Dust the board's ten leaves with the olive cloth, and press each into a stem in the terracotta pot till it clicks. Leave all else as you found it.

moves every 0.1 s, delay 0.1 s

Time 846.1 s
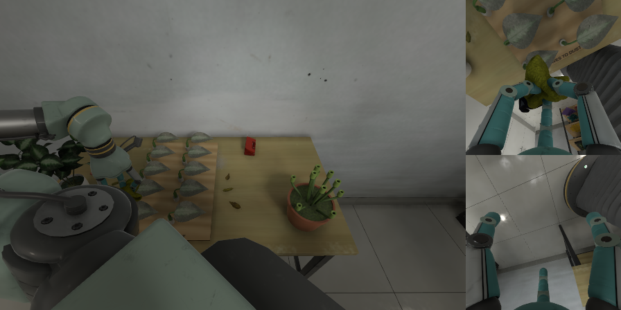C546 R616622207500600500435500576142t500418647i571541647m429541647e609549139 L418617332500600493600500500010t500515644i504492641m485500643e370535291 E540546

hold
hold
hold
hold
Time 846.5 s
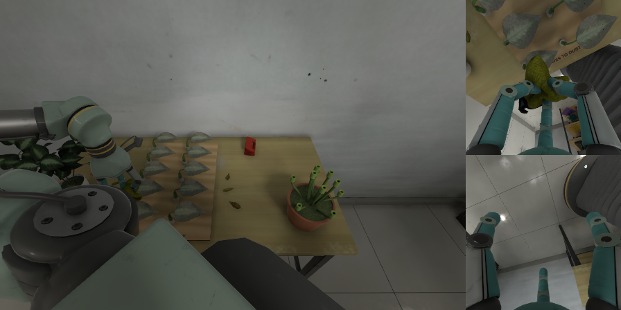C546 R616622207500600500435500576142t500418647i571541647m429541647e609549139 L418617332500600493600500500010t500515644i504492641m485500643e370535291 E540546

hold
L490511499
L481524499
L471537499e497508493
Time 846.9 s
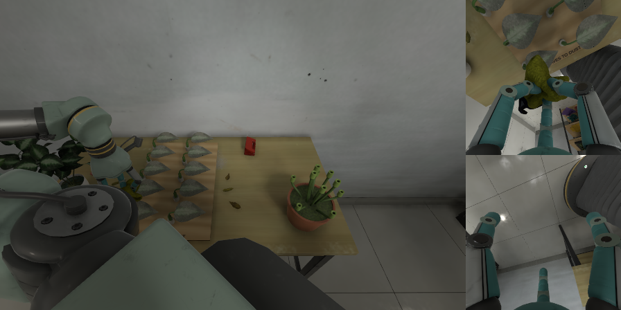C546 R616622207500600500435500576142t500418647i571541647m429541647e609549139 L418618332500600493600500500010t500515644i504492641m485500643e370535291 E540546

L468541500e498511496
L471537499e498510497
L476530499e499509499
L481524499
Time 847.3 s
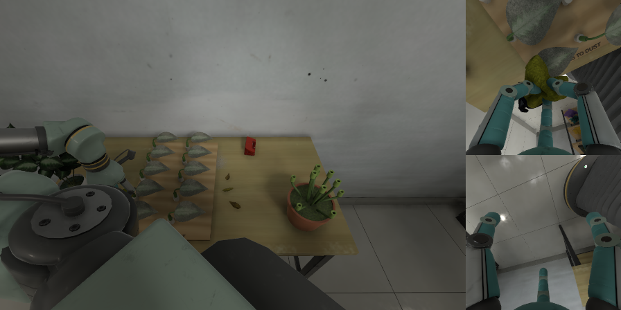C546 R616622207500600500435500576142t500418647i571541647m429541647e609549139 L406633332500600493600500500010t500515644i504492641m485500643e369538289 E540546

L485521499
L497518499
L509516499
L523512499
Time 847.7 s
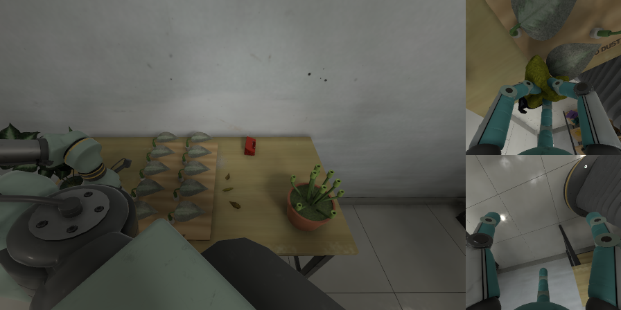C546 R616622207500600500435500576142t500418647i571541647m429541647e609549139 L402640332500600493600500500010t500515644i504492641m485500643e369540290 E540546

L532507500
L539503500e507512525
L542502499e509513528
L544503499e512515532
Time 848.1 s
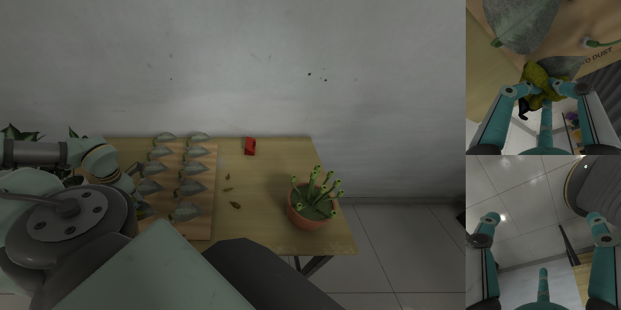C546 R616622207500600500435500576142t500418647i571541647m429541647e609549139 L412644332500600493600500500010t500515644i504492641m485500643e371544297 E540546

L544504499
L543502499
L543498499
L542492499
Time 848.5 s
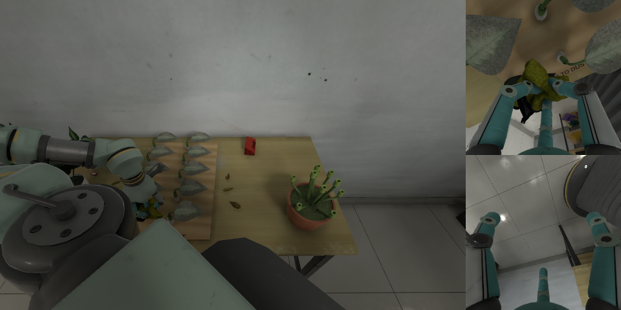C546 R616622207500600500435500576142t500418647i571541647m429541647e609549139 L428645332500600493600500500010t500515644i504492641m485500643e375549310 E540546

L540488499
L540492499
L541500499
L543504499
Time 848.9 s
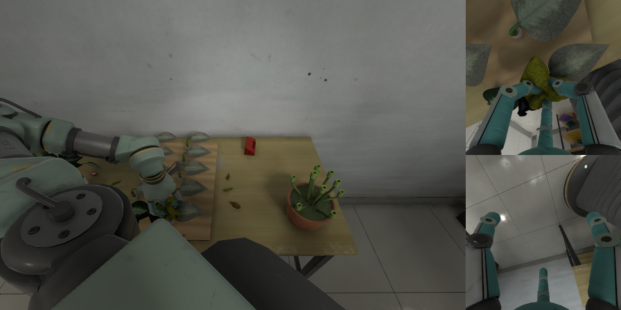C546 R616622207500600500435500576142t500418647i571541647m429541647e609549138 L445643332500600493600500500010t500515644i504492641m485500643e386552326 E540546

L543504499
L544504499
L544504499e545507538
L544503499
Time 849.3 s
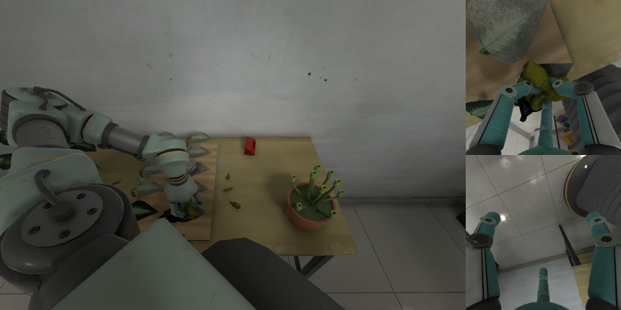C546 R616622207500600500435500576142t500418647i571541647m429541647e608549138 L459644332500600493600500500010t500515644i504492641m485500643e396555337 E540546

L543499499
L539487499
L535473499
L531457499
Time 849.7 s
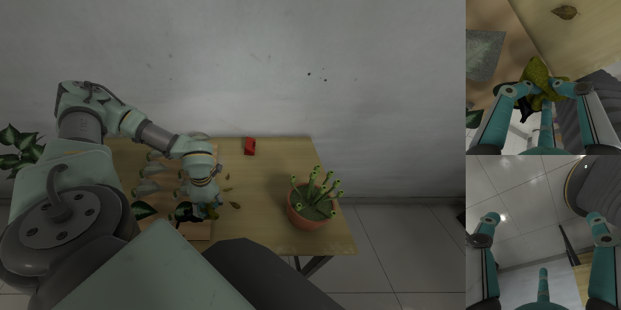C546 R616622207500600500435500576142t500418647i571541647m429541647e608549138 L477643332500600493600500500010t500515644i504492641m485500643e415556350 E540546

L526447499
L517436500
L505433501
L477446507
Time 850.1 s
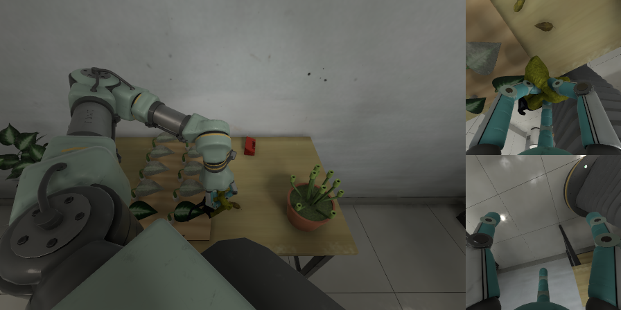C546 R616622207500600500435500576142t500418647i571541647m429541647e608549138 L485627332500600493600500500010t500515644i504492641m485500643e419551352 E540546

L450466513501500500500
L430485517502500500500
L424495519
L423499520
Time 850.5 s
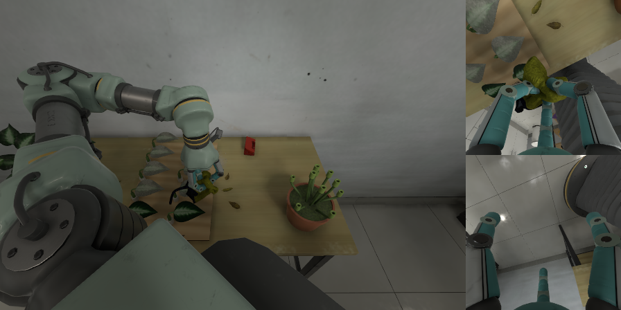C546 R616622207500600500435500576142t500418647i571541647m429541647e608549138 L471612336501600495600499501010t500515644i504492641m485500643e401547341 E540546

L424500521502500501500e447521435
L425500520e457520437
L425500520e464514440
L425499520502501501500e473506446
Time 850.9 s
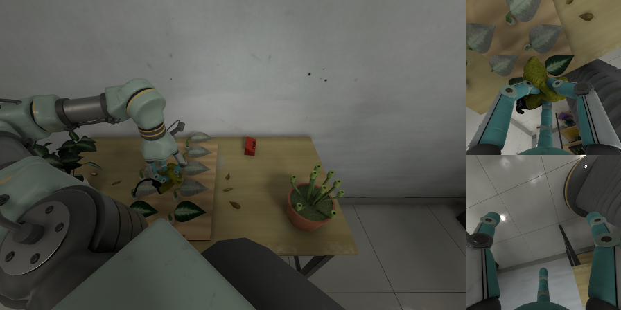C546 R616622207500600500435500576142t500418647i571541647m429541647e609549138 L444612344501600496600499501010t500515644i504492641m485500643e380555317 E540546

L426499520e480500455
L432498518502501501500e486497464
L440500516502500501500e489496471
L451501513502500501500e493495480
